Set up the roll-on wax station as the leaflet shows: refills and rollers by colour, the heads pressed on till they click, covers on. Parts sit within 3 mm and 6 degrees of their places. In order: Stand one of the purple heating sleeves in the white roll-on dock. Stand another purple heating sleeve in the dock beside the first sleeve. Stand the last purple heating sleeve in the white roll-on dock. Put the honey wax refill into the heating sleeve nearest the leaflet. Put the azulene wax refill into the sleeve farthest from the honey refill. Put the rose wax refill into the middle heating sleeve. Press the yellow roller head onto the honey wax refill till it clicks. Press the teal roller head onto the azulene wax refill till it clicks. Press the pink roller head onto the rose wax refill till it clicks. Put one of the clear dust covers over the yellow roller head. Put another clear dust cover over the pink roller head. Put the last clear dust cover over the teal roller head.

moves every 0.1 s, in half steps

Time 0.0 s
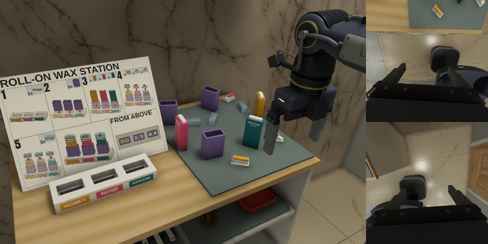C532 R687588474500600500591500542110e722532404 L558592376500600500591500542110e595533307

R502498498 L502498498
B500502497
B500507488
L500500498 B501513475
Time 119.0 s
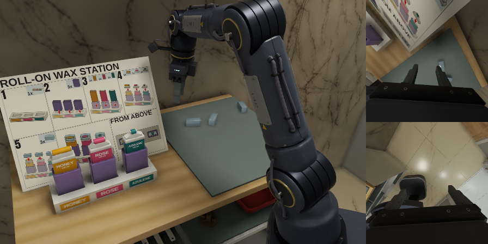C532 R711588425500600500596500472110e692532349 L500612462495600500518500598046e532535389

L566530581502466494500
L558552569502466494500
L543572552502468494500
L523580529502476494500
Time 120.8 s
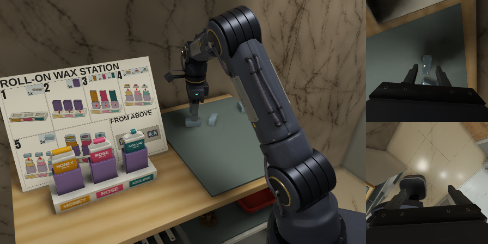C532 R711588425500600500596500472110e692532349 L512638476500600501490500599046e527544406

L502510498
L502522496498500502500
L502528496
L500526498
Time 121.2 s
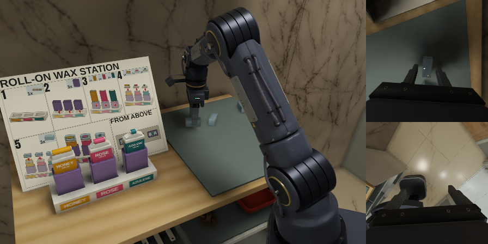C532 R711588425500600500596500472110e692532349 L512642475500600499490500599046e526546408

L500520498
L500512498
hold
L500500498
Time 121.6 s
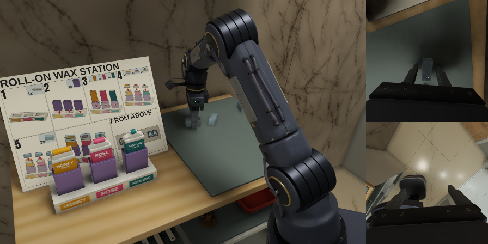C532 R711588425500600500596500472110e692532349 L512645475500600500490500599046e526547409

L502500498502500500460
L502500498502500500460
L500498498500500500460
L500498498500500500460
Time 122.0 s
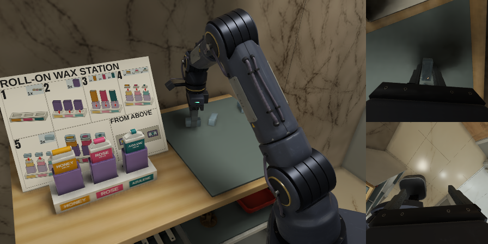C532 R711588425500600500596500472110e692532349 L512645475500600500490500599024e526547409

L500498498500500500472
hold
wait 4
L502488498
L502472498
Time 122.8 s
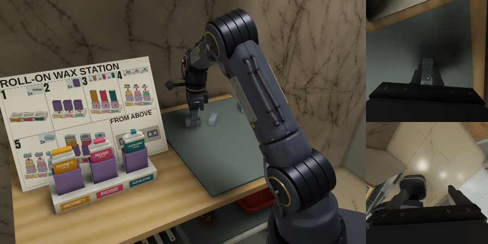C532 R711588425500600500596500472110e692532349 L512645475500600500490500599023e526546409

L502442498500498500500
L500416498
L500396498500496500500
L498388496500494500500
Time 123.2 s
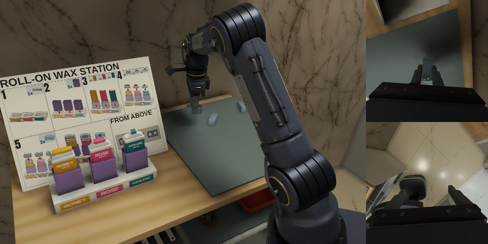C532 R711588425500600500596500472110e692532349 L512632475500600500488500599023e529542404

L489388487500490500500
L481392475500490498500
L464408456500490500500
L447428439500490500500
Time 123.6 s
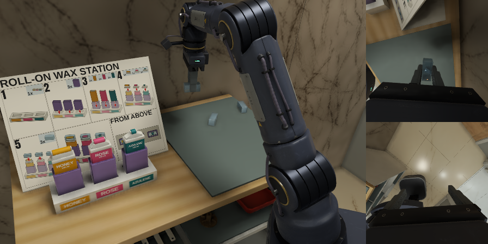C532 R711588425500600500596500472110e692532349 L508607471500600500481500598023e531538396

L432452425500490500500
L428474420498490500500
L426486416498490500500
L423492412500490500500
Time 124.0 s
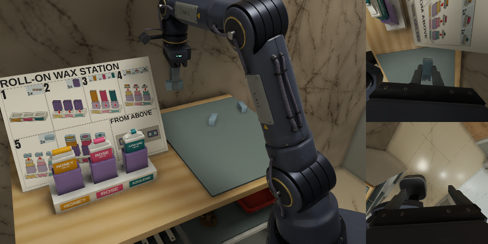C532 R711588425500600500596500472110e692532349 L493600455500600500474500597023e533534388

L423494412500490500500
L424494414500490500500
L424492416500490500500
L424494414500490500500
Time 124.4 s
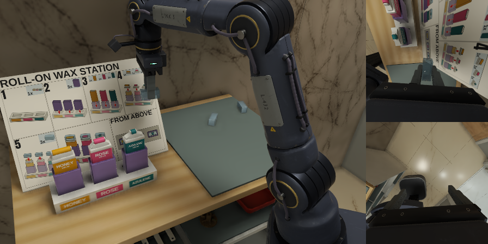C532 R711588425500600500596500472110e692532349 L476599437500600500467500594023e533533384

L426494414498492502500
L423494412498490502500
L424494414500490500500
L426494416500490500500e466518506
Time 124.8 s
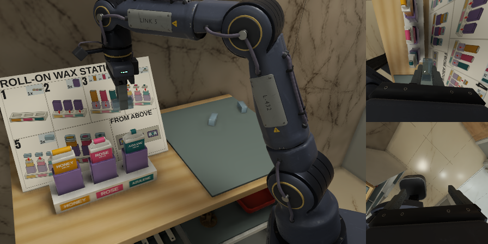C532 R711588425500600500596500472110e692532349 L460598420500600500461500592023e530535386

L424494414500490500500
L426494414500490500500
L426498416500492502500
L428504418500492502500
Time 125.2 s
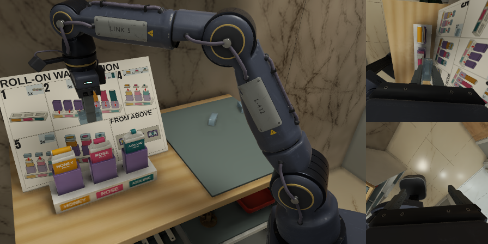C532 R711588425500600500596500472110e692532349 L444597402500600500454500589023e520541387

L434514425
L447524437500496500500
L466532458
L483532479
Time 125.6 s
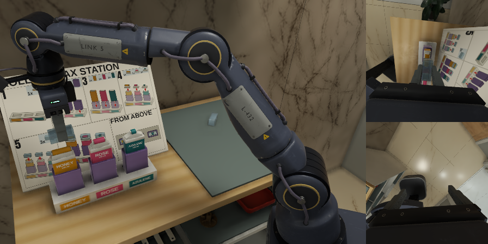C532 R711588425500600500596500472110e692532349 L432602389501600500451500587023e510549386

L496520492
hold
hold
hold
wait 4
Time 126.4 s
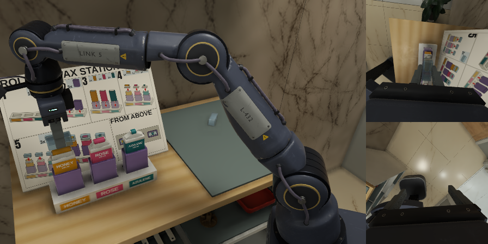C532 R711588425500600500596500472110e692532349 L431605389500600500452500587023e509549386

hold
L502504500496500508500
L502512502493500514500
L504514502491500514500
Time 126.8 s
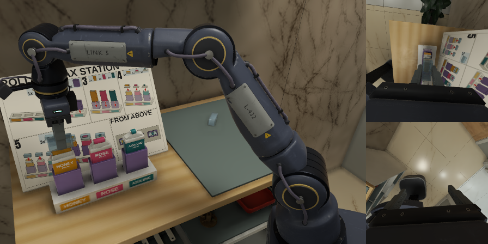C532 R711588425500600500596500472110e692532349 L432607389494600497452500588023e512547386

L502512500493500512500
L500506496496500508500
L498502494500500502500
L498504496505500490500
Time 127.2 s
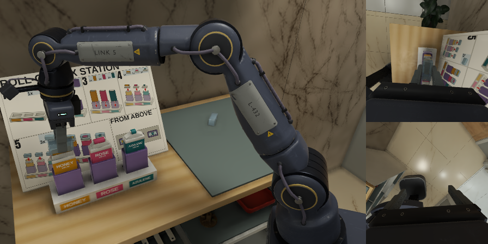C532 R711588425500600500596500472110e692532349 L431608389490599495452500587023e515544387

L498508498511500479500
L500514498509500484500
L502518498
L504516498
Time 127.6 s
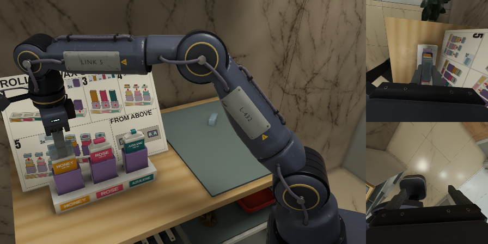C532 R711588425500600500596500472110e692532349 L431612389500600500452500588023e509549386

L502510498
L502504498
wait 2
L502502500500500498521
hold
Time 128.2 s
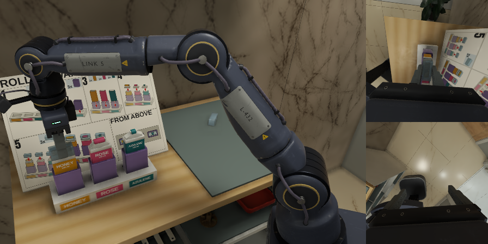C532 R711588425500600500596500472110e692532349 L431612389500600500452500588023e509549387

hold
L502502498
hold
hold
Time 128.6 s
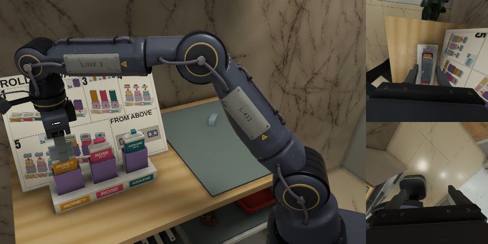C532 R711588425500600500596500472110e692532349 L431613389500600500452500588044e509550387

L502484500
L504464500
L514440509500502502500
L531420524500506502500
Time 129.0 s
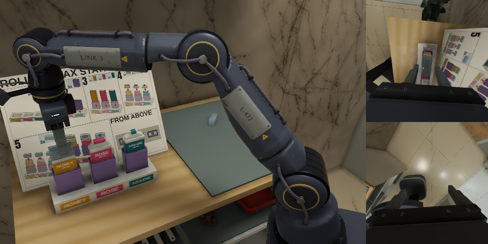C532 R711588425500600500596500472110e692532349 L432606390500600500452500588044e511548386

L552430545500514500500
L571460563500522498500
L584490574500532498500
L586512576500536500500
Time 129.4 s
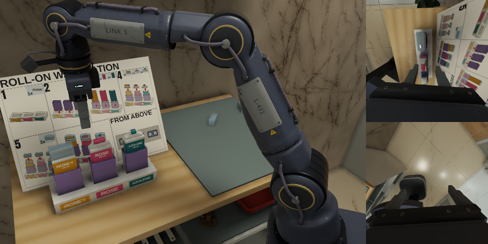C532 R711588425500600500596500472110e692532349 L446597402500600500466500594044e522540387

L586522576500538500500
L584526574502540500500
L582526574502540500500
L582526574500540498500
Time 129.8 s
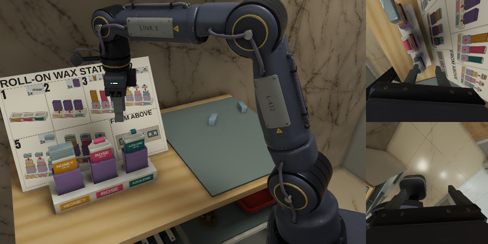C532 R711588425500600500596500472110e692532349 L464603418499600500494500600044e533533383

L584526576500540498500
L584524574500538500500
L586526576500540500500
L582526574500540500500
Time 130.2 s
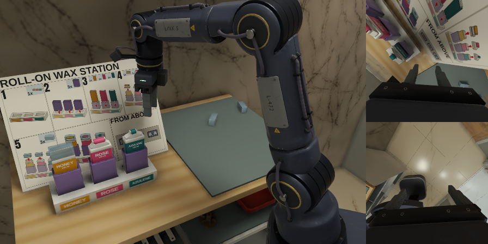C532 R711588425500600500596500472110e692532349 L481608434499600500523501597044e536532381

L584526576500540498500
L584526574502538498500
L586526576502540500500
L584526574500540500500
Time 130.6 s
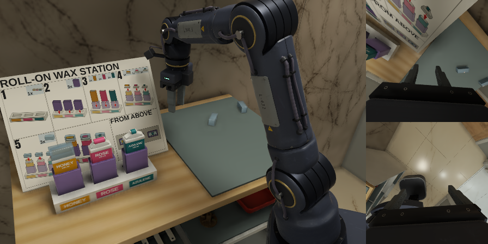C532 R711588425500600500596500472110e692532349 L497614448500600500547500588044e534533384

L586526576500540500500
L582526574502538500500e480518543
L582526574502540500500
L582526576500540498500
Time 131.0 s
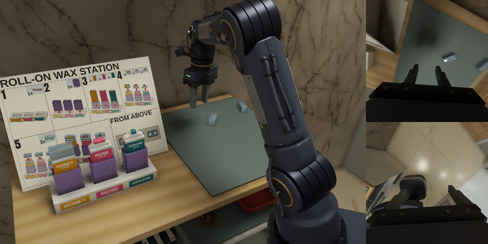C532 R711588425500600500596500472110e692532349 L517620466499600500573501568044e531537393

L584524576500540498500
L586526576502540500500
L584526574502540500500
L584526574500540500500
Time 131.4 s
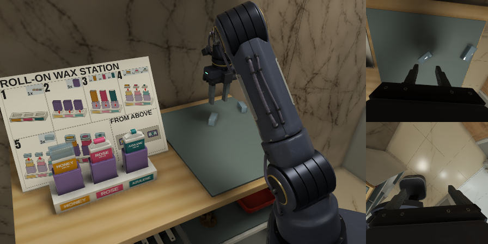C532 R711588425500600500596500472110e692532349 L535626483500600500590500544044e530543408

L582526574500536500500
L584528576502534500500
L578528570502526500500
L567528559502516500500e523548565
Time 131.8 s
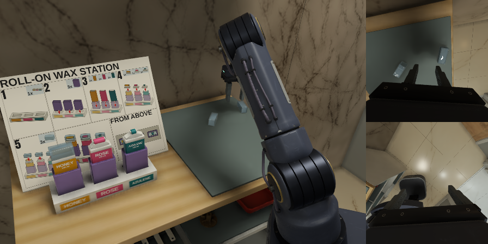C532 R711588425500600500596500472110e692532349 L550631496500600499597500523044e535553425

L550526544502508500500
L531522528
L519516517
L508512508
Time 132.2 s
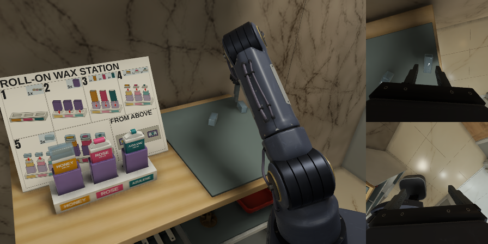C532 R711588425500600500596500472110e692532349 L560637505500600500598500518044e539559432

L502506502
L500502498
hold
hold
hold
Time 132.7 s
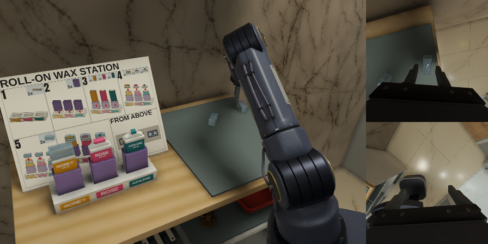C532 R711588425500600500596500472110e692532349 L560638506500600500598500518044e539560433

L500510496
L500520496
L500528496
L500526498
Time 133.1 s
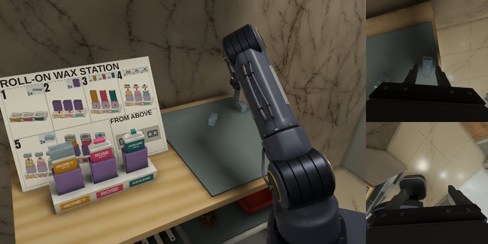C532 R711588425500600500596500472110e692532349 L561643505500600500598500518044e539561433

L500520498
L500510498
L500504498
hold
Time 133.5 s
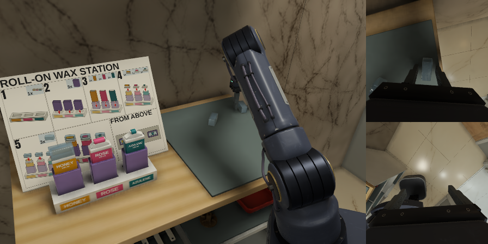C532 R711588425500600500596500472110e692532349 L561645505500600500598500518044e539562434

hold
L500498498500502500460
L500498498500502500460
L500500498500500500460
hold
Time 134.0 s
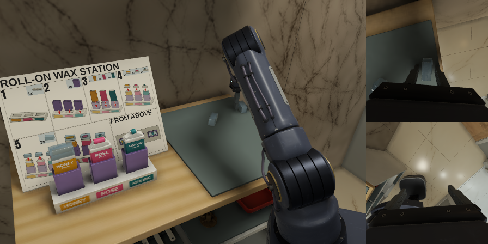C532 R711588425500600500596500472110e692532349 L560645506500600500598500518033e539562434

L500498498500500500467
L500498498
hold
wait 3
L498488494
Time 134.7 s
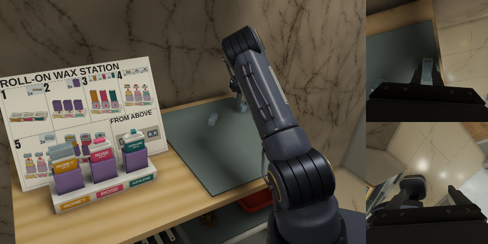C532 R711588425500600500596500472110e692532349 L560645505500600500598500518023e539562434

L492478490
L475462473500496500500
L456454456500492500500
L439454439500484500500
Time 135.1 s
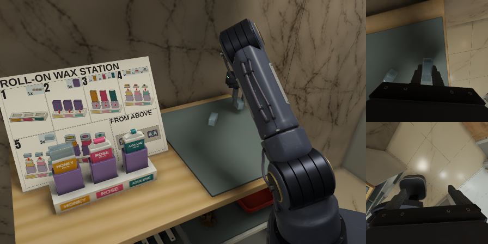C532 R711588425500600500596500472110e692532349 L555639501500600500598500520023e536556428

L430458429500474498500
L428464428500466500500
L430468429498462500500
L432472431498460500500
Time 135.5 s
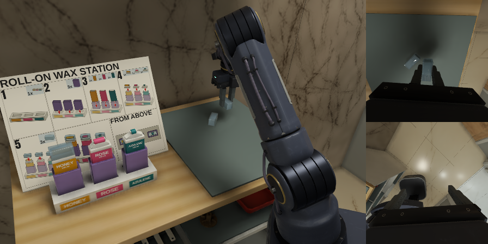C532 R711588425500600500596500472110e692532349 L539631485500600500589500545023e531546413

L430470429498460500500
L432472431500462500500
L433472433500462500500
L432472431500460500500
